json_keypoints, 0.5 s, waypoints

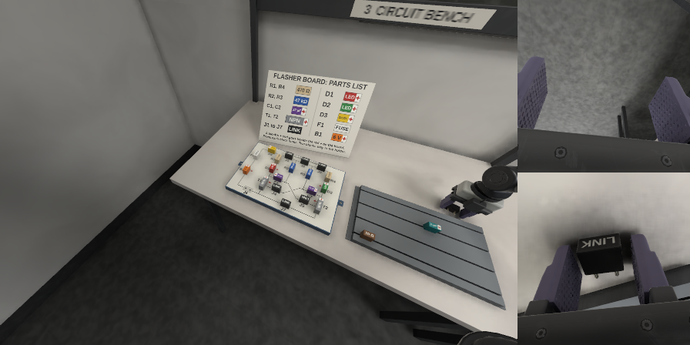R 189 -771 -3, 0 0 -100, -92 -40 0, 47. L 526 452 264, 0 0 -100, 64 -77 0, 94. Base. Head -25 52. Camera 228 -32 551, 56 -26 -79, -42 -91 0
{"right": {"points": [188.6, -770.8, 117.2, 219.4, -757.8, -2.8, 158.0, -784.2, -2.8]}, "left": {"points": [525.5, 452.1, 383.8, 562.4, 408.5, 263.8, 489.4, 496.0, 263.7]}, "base": [0.0, 0.0, 0.000], "head": [-0.435, 0.906]}

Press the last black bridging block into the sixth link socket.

{"right": {"points": [188.4, -770.7, 114.5, 197.9, -767.0, -5.5, 179.2, -774.9, -5.5]}, "left": {"points": [525.4, 451.9, 383.7, 562.3, 408.4, 263.8, 489.3, 495.9, 263.6]}, "base": [0.1, 0.0, 0.000]}
